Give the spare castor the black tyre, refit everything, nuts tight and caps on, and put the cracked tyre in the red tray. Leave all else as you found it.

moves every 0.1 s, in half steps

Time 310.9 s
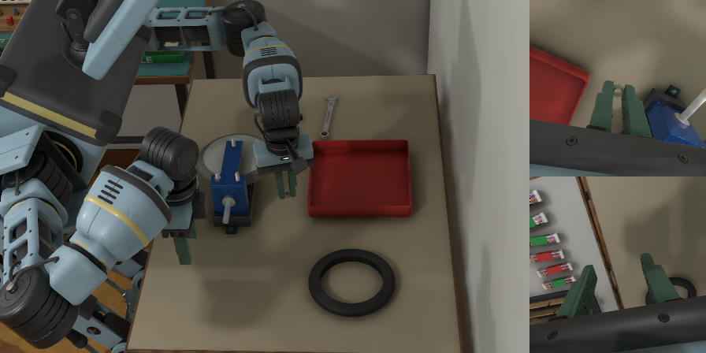C541 R448774516500600500507500600052e399745462 L489805579500600500400500492012e470751653

L512594495500604500500
L507588498498592499500
L503578500498576499500
L500556500500546500500
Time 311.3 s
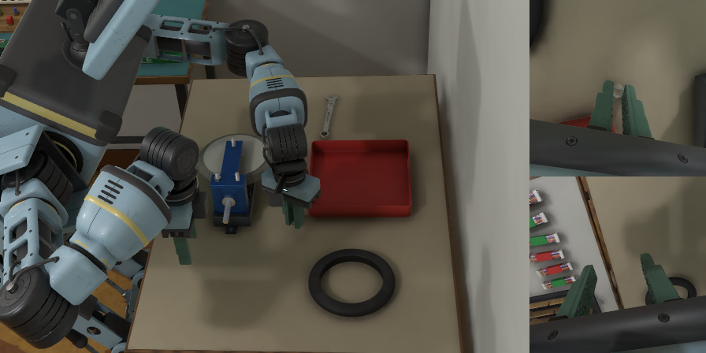C541 R448774516500600500507500600052e399745462 L491825579500600500418500557012e469762652

L498532499
L500514500
hold
hold
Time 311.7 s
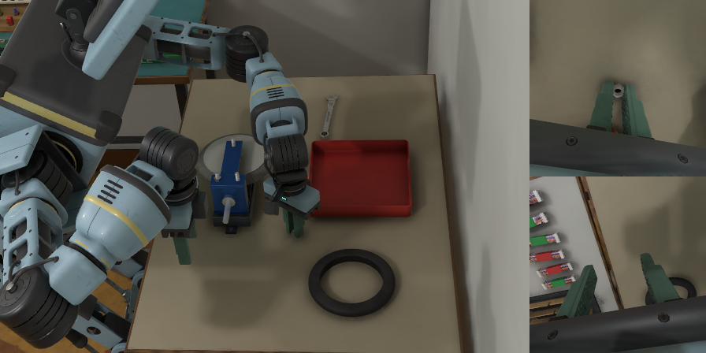C541 R448774516500600500507500600052e399745462 L491829578500600500422500563012e469764651

hold
L500502500501500498512
hold
hold
hold
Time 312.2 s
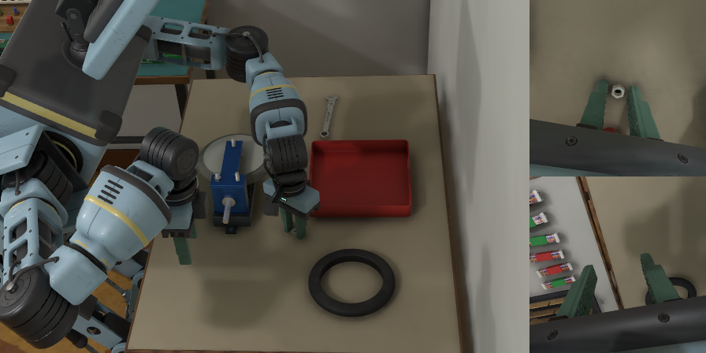C541 R448774516500600500507500600052e399745462 L491829578500600501423500563024e469764651

L500480500500510500500
L500446500500532500500
L499416502500552500500
L495406503500568500500
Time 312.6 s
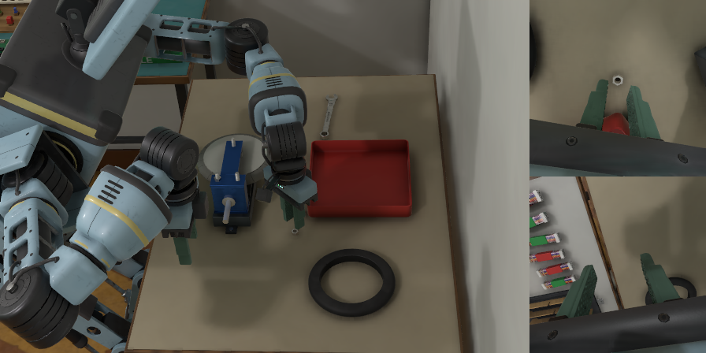C541 R448774516500600500507500600052e399745462 L491819579500600500438500579024e470759652

L486404504500576500500
L479406506502578501500
L467412511502580501500
L450422518500578500500
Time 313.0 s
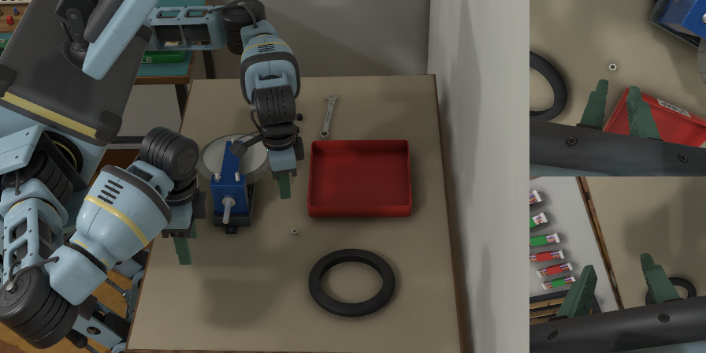C541 R448774516500600500507500600052e399745462 L486798580500600500493500600024e470748655

L434444525500578500500e501470533
L419472530502578501500e501482535
L412492532502578501500e502498531
L408498534502580501500e502504528
